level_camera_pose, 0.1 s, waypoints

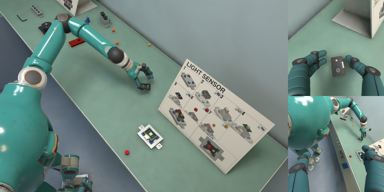R -224 698 127, -19 51 84, 83 -37 41, 126, tips 0 -75 146, 12 74 147, -12 74 147. L 24 905 720, 64 77 -5, -25 15 -96, 48, tips 0 33 146, 12 -32 147, -12 -32 146. Base. Camera 956, 0 82 57, 100 0 0
R444675282481551584583463541126t500500500i500500500m500500500 L506726430564577495475515404048t500500500i500500500m500500500 B500500500

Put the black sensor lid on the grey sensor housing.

L506726430564577496475515404048i500499500m500499500
